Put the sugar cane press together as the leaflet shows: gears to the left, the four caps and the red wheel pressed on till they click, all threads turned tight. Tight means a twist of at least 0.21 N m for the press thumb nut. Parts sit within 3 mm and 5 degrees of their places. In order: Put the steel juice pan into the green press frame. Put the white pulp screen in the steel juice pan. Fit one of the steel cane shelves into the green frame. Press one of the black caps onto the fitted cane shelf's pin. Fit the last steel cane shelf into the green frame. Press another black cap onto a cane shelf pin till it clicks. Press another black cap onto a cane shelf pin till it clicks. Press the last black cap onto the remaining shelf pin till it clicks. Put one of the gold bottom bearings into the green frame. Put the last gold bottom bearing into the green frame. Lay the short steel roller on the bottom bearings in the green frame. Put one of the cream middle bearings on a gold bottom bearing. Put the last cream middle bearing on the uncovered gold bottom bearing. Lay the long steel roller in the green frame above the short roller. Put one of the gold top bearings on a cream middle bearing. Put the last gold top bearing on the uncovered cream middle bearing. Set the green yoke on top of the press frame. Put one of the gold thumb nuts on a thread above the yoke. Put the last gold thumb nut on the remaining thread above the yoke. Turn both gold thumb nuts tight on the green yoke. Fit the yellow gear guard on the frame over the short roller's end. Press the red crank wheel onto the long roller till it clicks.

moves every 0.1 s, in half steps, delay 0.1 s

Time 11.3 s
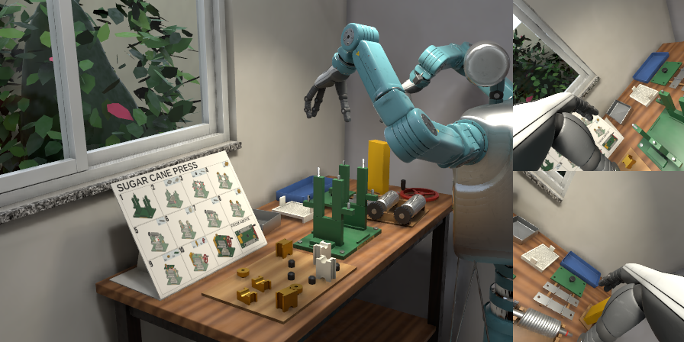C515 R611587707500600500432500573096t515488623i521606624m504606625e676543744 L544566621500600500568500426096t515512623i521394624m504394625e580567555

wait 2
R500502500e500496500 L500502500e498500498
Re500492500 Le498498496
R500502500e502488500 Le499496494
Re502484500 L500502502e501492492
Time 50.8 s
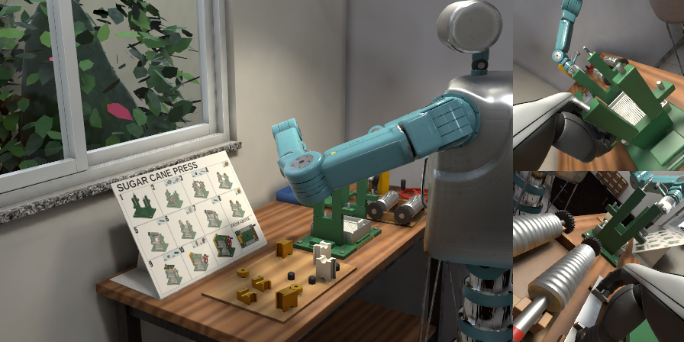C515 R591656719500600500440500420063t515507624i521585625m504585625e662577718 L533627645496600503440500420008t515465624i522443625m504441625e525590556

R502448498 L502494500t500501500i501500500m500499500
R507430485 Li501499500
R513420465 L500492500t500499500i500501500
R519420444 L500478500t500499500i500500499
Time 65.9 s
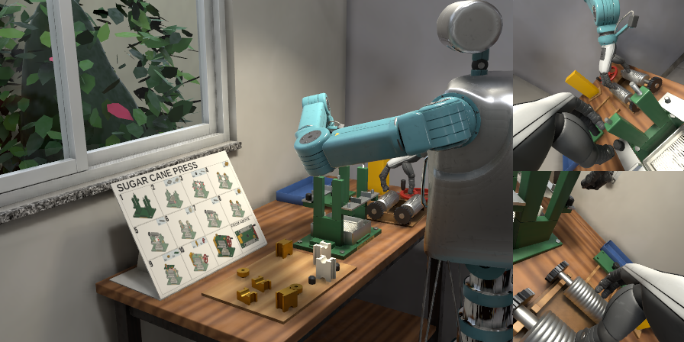C515 R610641698501600499416501554066t515506624i521587625m504588625e693567715 L556612674496600503439500421027t515474624i522432625m504432625e533582587

L492440457500532500500
L484454432500538498500
L480468414498538498500
L473480401498540500500
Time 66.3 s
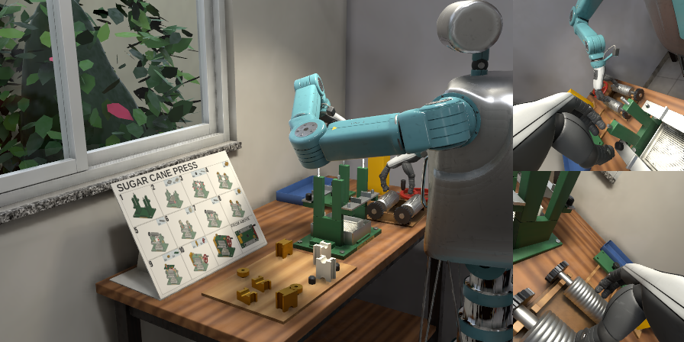C515 R610641698501600499416501554066t515506624i521587625m504588625e693567715 L554599663497600505423501437028t515475624i522431625m504432625e530577584

L468490393498540500500e472502431
L464498390498538500500e475504425
L462506390498538500500e481508428
L460512392498538500500e486510428
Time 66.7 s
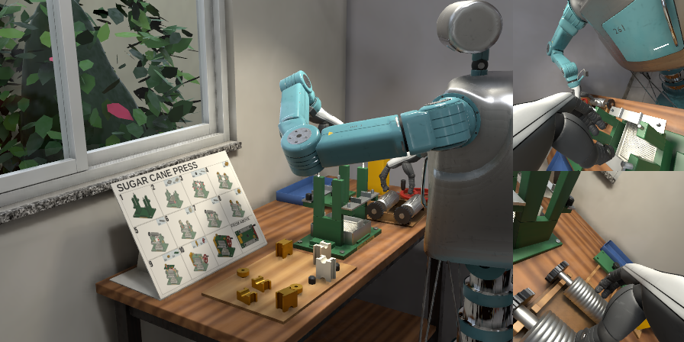C515 R610641698501600499416501554066t515506624i521587625m504588625e693567715 L547597641498600506408500461028t515475624i522431625m504432625e524577569

L460520394498538500500e490510429
L459524396498538500500e493502427
L459532396498540500500e493488423
L459540398498540500500e495478423
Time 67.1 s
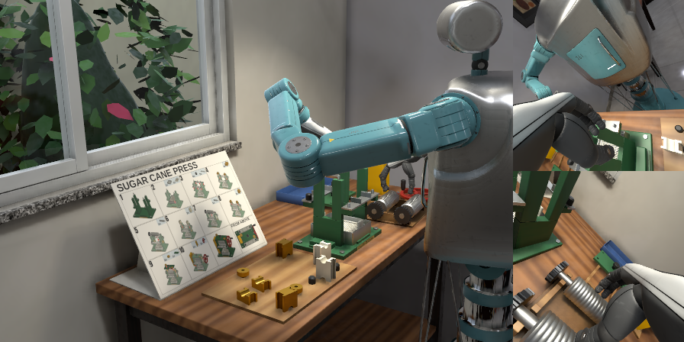C515 R610641698501600499416501554066t515506624i521587625m504588625e693567715 L538601618499600506401500489028t515475624i522431625m504432625e521579553

L461548402498540500500e499478428
L466556407498540500500e504486434
L472564413498540500500e507492442
L477576420498538500500e508500457
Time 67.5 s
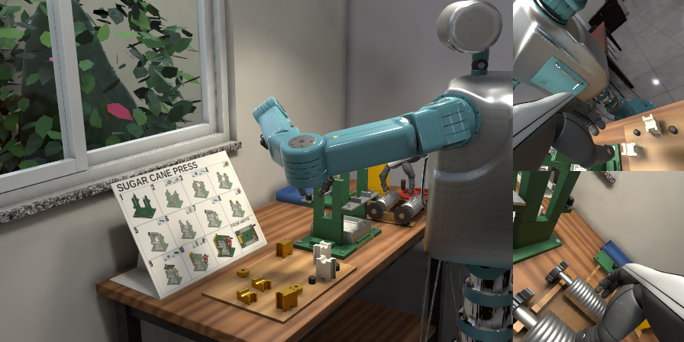C515 R610641698501600499416501554066t515506624i521587625m504588625e693567715 L530612597501600506402500519028t515475624i522431625m504432625e521575537

L483584428498538500500e509504463
L490592437498536500500e509508473
L497596445500534500500
L504598454500532502500
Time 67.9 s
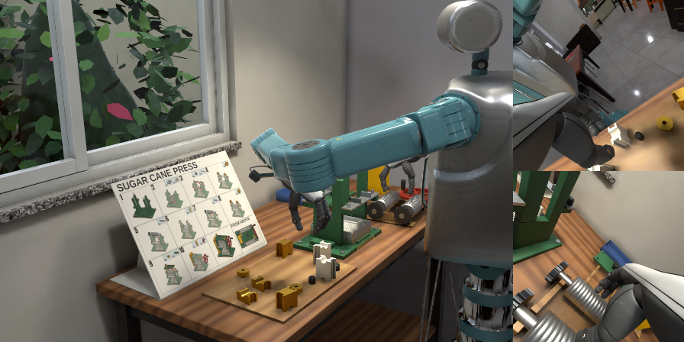C515 R610641698501600499416501554066t515506624i521587625m504588625e693567715 L527631582503600505410501545028t515475624i522431625m504432625e523575529

L507586463500526502500
L506562474500516500500
L503538486500508500500
L500516496
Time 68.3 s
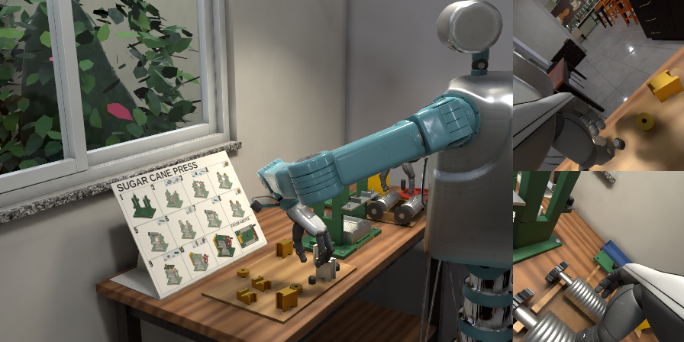C515 R610641698501600499416501554066t515506624i521587625m504588625e693567715 L528647575504600504419501559028t515475624i522431625m504432625e525581526

L500504498
hold
hold
L502520502500502502500
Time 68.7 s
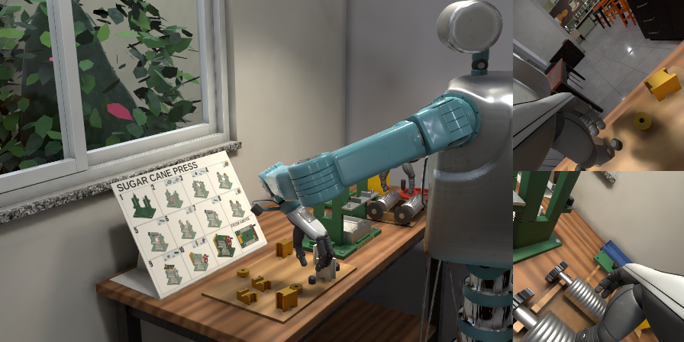C515 R610641698501600499416501554066t515506624i521587625m504588625e693567715 L528649575503600504419500559028t515475624i522431625m504432625e525582526

L502540502t500496500i500502500m500502500
L502544502t500494500i500505500m500504500
L500536500t500494500m500504500
L500520500t500495500i500505500m500504500
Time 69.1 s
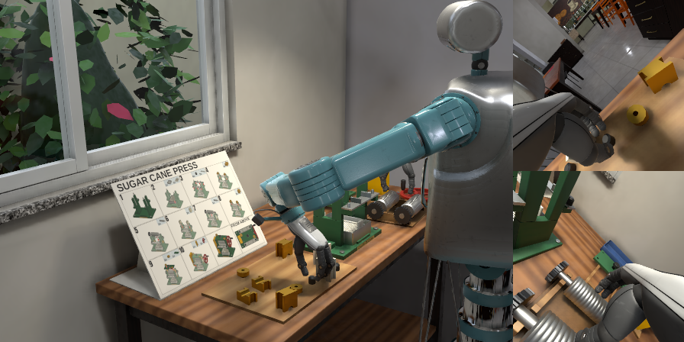C515 R610641698501600499416501554066t515506624i521587625m504588625e693567715 L528656575503600504420500560021t515471625i522434625m504434625e526585527

L500506500t500495500i500505500m500504500
Lt500496500i500505500m500504500
Lt500495500i499505500m500505500
Lt500500499i499500499m500505500
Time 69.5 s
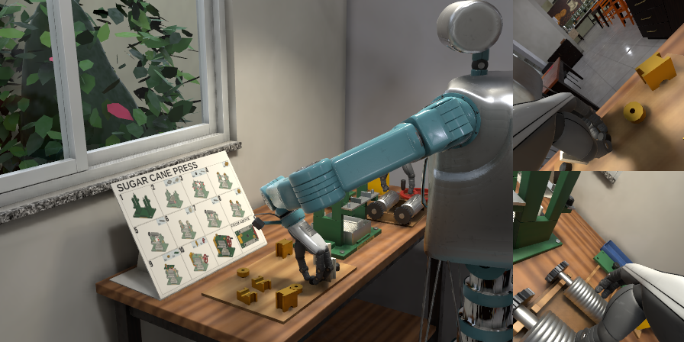C515 R610641698501600499416501554066t515506624i521587625m504588625e693567715 L528658575503600504420500560013t515467625i522439626m504439625e526586528

Lt500496499i499503499m499500500
Lt501490497i500507498m500501499
Lt501486496i500509498
L500496500m500503498
